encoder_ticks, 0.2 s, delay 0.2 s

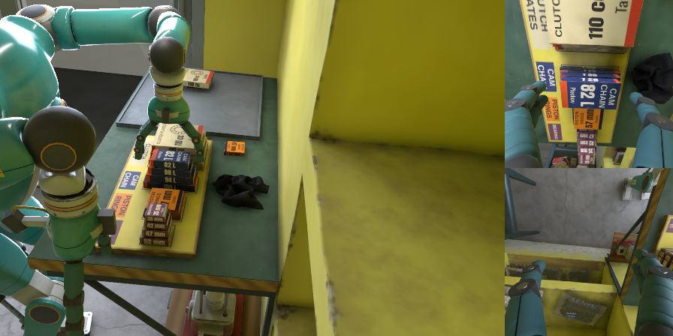R joints 130 127 -90 110 105 -102 -79, 340 -523 164, 0 -1 -100, 0 100 -1, 126, tips 0 -75 146, 12 74 147, -12 74 147. L joints 122 27 -70 91 -83 95 85, 429 -92 99, 0 0 -100, 99 -13 0, 123, tips 0 70 145, 12 -69 146, -12 -70 146. Torso joints 378. Base. Camera 480 -931 654, 14 81 -57, 99 -11 9
3532,3496,1020,3296,3244,888,1148,126,0,-75,146,12,74,147,-12,74,147,3440,2354,1251,3089,1100,3130,3010,123,0,70,145,12,-69,146,-12,-70,146,378,0,0,2048

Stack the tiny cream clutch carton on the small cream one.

3532,3495,1020,3296,3244,888,1148,126,0,-75,146,12,74,147,-12,74,147,3424,2466,1277,3177,1129,3157,2986,123,0,71,146,12,-69,146,-12,-69,146,378,0,0,2048
